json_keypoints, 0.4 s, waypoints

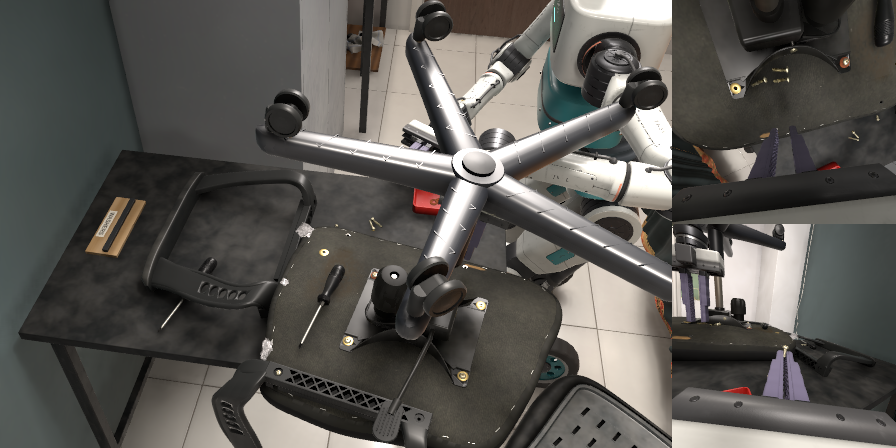R 435 288 827, 44 90 0, 90 -44 0, 4. L 275 515 861, 7 -6 -100, 97 -21 9, 21. Base. Camera 338 1448 1845, 13 -69 -72, -98 -21 2
{"right": {"points": [382.1, 180.1, 826.9, 424.6, 292.9, 827.4, 446.0, 282.3, 827.4]}, "left": {"points": [265.6, 522.2, 980.3, 294.7, 510.5, 862.6, 254.4, 519.4, 859.0]}, "base": [0.0, 0.0, 0.000]}

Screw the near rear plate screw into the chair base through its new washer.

{"right": {"points": [382.0, 179.9, 827.0, 426.4, 291.8, 827.5, 444.4, 282.9, 827.5]}, "left": {"points": [360.8, 410.1, 997.6, 388.4, 393.7, 880.1, 349.5, 407.6, 876.3]}}
